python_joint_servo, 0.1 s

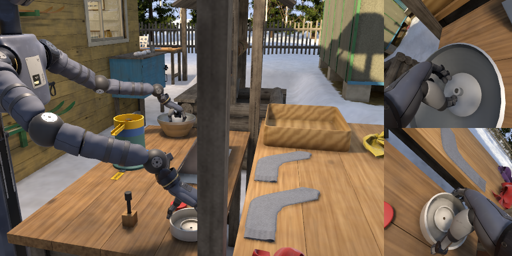R joints 55 37 -69 47 52 -37 29, 693 -392 33, 0 0 -100, 98 -18 0, 96, tips 17 -23 117, 21 118 117, 4 118 119, -13 114 118, -28 106 101. L joints 42 43 -25 43 53 -45 -8, 641 556 67, 0 1 -100, -98 -20 0, 39, tips 15 -20 124, 23 -74 125, 7 -74 126, -10 -40 66, -21 -39 60. Torso joints 729. Base. Camera 669 -1314 614, 3 96 -29, 100 -3 -1
right.servo_j([0.958, 0.649, -1.197, 0.819, 0.910, -0.642, 0.514])
right.gripper.move(0.096)
right.move_thumb(0.017, -0.023, 0.117)
right.move_index(0.021, 0.118, 0.117)
right.move_middle(0.004, 0.118, 0.119)
right.move_ring(-0.013, 0.114, 0.118)
right.move_little(-0.028, 0.106, 0.101)
left.servo_j([0.732, 0.751, -0.439, 0.744, 0.922, -0.791, -0.133])
left.gripper.move(0.039)
left.move_thumb(0.015, -0.020, 0.124)
left.move_index(0.023, -0.074, 0.125)
left.move_middle(0.007, -0.074, 0.126)
left.move_ring(-0.010, -0.040, 0.066)
left.move_little(-0.021, -0.039, 0.060)
torso.move(0.729)
base.move(0.000, 0.000, 0.000)

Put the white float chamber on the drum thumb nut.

right.servo_j([0.957, 0.650, -1.197, 0.824, 0.902, -0.640, 0.522])
right.move_thumb(0.014, -0.006, 0.122)
right.move_index(0.020, 0.102, 0.123)
right.move_middle(0.004, 0.108, 0.121)
right.move_ring(-0.013, 0.109, 0.119)
right.move_little(-0.028, 0.109, 0.099)
